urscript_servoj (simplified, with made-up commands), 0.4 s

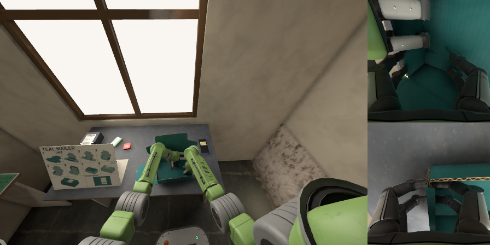R joints -13 -16 58 40 27 -99 -45, 462 -123 16, 1 -5 -100, 3 100 -5, 6, tips 18 -6 125, 18 16 126, -18 17 127, -18 -4 128. L joints -15 8 33 41 60 -85 -61, 533 -63 52, 6 -58 -81, 5 81 -58, 91, tips 18 49 147, 18 -58 145, -18 -56 146, -18 50 147. Torso joints 798. Base. Camera 105 -11 869, 71 -10 -70, -14 -99 0
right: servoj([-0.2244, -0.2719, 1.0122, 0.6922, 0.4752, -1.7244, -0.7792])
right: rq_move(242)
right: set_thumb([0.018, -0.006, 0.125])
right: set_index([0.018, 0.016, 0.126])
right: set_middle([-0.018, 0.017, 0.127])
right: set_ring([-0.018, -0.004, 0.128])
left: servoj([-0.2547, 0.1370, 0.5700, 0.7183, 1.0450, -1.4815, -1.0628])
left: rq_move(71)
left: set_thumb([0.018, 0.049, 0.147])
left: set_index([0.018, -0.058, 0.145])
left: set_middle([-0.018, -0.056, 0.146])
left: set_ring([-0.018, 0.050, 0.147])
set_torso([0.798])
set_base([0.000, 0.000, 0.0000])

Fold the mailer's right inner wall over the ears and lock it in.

right: servoj([-0.2271, -0.2510, 0.9866, 0.6723, 0.4696, -1.7118, -0.7869])
right: rq_move(244)
right: set_thumb([0.018, -0.007, 0.127])
right: set_index([0.018, 0.015, 0.126])
right: set_middle([-0.018, 0.015, 0.126])
right: set_ring([-0.018, 0.005, 0.123])
left: servoj([-0.2795, 0.1619, 0.5433, 0.6881, 0.9645, -1.4524, -1.0290])
left: rq_move(106)
left: set_thumb([0.018, 0.050, 0.147])
left: set_index([0.018, -0.014, 0.143])
left: set_middle([-0.018, -0.023, 0.144])
set_torso([0.797])
set_base([0.000, 0.000, 0.0004])
